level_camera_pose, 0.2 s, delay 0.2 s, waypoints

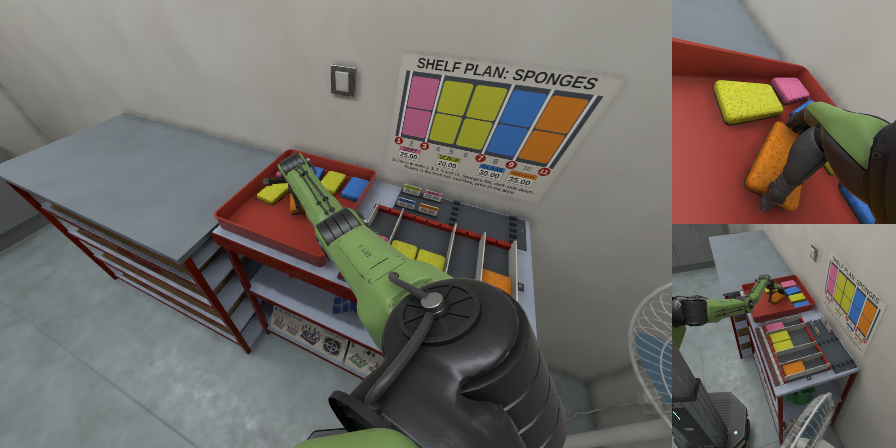R -129 595 702, 5 100 1, -11 0 99, 96, tips 15 -14 122, 21 107 123, 4 107 125, -13 108 121. Base. Head -49 46. Camera 618, 0 72 70, 100 0 0
R468649426505600501489500599096t500500500i500500500m500500500r500500500 B500500500 E500500

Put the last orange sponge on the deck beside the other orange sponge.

R468647426505600501489500599088t500506502i500498501m500499500r500495501 B501500500
